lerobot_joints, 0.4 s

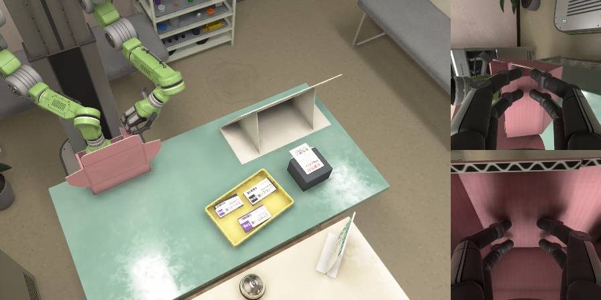R joints -29 -25 64 61 25 -105 -30, 475 -21 873, 27 -1 -96, -2 100 -1, 37, tips 18 -29 147, 18 24 145, -18 28 146, -18 -29 146. L joints 14 -43 93 46 97 -141 -42, 395 113 968, -8 -68 -73, 1 73 -68, 11, tips 18 13 147, 18 -14 147, -18 -11 146, -18 14 147. Torso joints 768. Base. Camera 1343 -23 2266, -46 26 -85, 46 89 3
{"right_j1.pos": -28.6, "right_j2.pos": -24.7, "right_j3.pos": 64.5, "right_j4.pos": 60.7, "right_j5.pos": 25.3, "right_j6.pos": -105.1, "right_j7.pos": -30.0, "right_grip.pos": 29, "right_thumb_x.pos": 18.1, "right_thumb_y.pos": -28.7, "right_thumb_z.pos": 146.6, "right_index_x.pos": 18.4, "right_index_y.pos": 24.1, "right_index_z.pos": 145.4, "right_middle_x.pos": -18.4, "right_middle_y.pos": 28.5, "right_middle_z.pos": 146.4, "right_ring_x.pos": -18.4, "right_ring_y.pos": -28.7, "right_ring_z.pos": 146.5, "left_j1.pos": 14.3, "left_j2.pos": -42.8, "left_j3.pos": 93.5, "left_j4.pos": 46.2, "left_j5.pos": 97.3, "left_j6.pos": -141.0, "left_j7.pos": -41.6, "left_grip.pos": 8, "left_thumb_x.pos": 18.3, "left_thumb_y.pos": 12.9, "left_thumb_z.pos": 146.5, "left_index_x.pos": 18.4, "left_index_y.pos": -13.6, "left_index_z.pos": 146.7, "left_middle_x.pos": -18.4, "left_middle_y.pos": -11.0, "left_middle_z.pos": 145.9, "left_ring_x.pos": -18.4, "left_ring_y.pos": 13.7, "left_ring_z.pos": 146.9, "t1.pos": 767.6, "forward.pos": 0.0, "left.pos": 0.0, "turn_left.pos": 0.0}

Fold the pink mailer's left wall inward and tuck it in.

{"right_j1.pos": -28.7, "right_j2.pos": -24.7, "right_j3.pos": 64.1, "right_j4.pos": 60.8, "right_j5.pos": 25.1, "right_j6.pos": -104.5, "right_j7.pos": -30.2, "right_grip.pos": 33, "right_thumb_x.pos": 18.1, "right_thumb_y.pos": -28.3, "right_thumb_z.pos": 146.3, "right_index_x.pos": 18.4, "right_index_y.pos": 28.0, "right_index_z.pos": 146.8, "right_middle_x.pos": -18.4, "right_middle_y.pos": 28.0, "right_middle_z.pos": 146.4, "right_ring_x.pos": -18.4, "right_ring_y.pos": -28.8, "right_ring_z.pos": 146.4, "left_j1.pos": 14.3, "left_j2.pos": -42.8, "left_j3.pos": 93.7, "left_j4.pos": 45.9, "left_j5.pos": 97.5, "left_j6.pos": -141.1, "left_j7.pos": -41.5, "left_grip.pos": 6, "left_thumb_x.pos": 18.3, "left_thumb_y.pos": 12.2, "left_thumb_z.pos": 146.5, "left_index_x.pos": 18.4, "left_index_y.pos": -12.2, "left_index_z.pos": 146.7, "left_middle_x.pos": -18.4, "left_middle_y.pos": -15.9, "left_middle_z.pos": 148.4, "left_ring_x.pos": -18.4, "left_ring_y.pos": 12.4, "left_ring_z.pos": 146.8, "t1.pos": 766.9, "forward.pos": -0.1, "left.pos": -0.1, "turn_left.pos": 0.0}
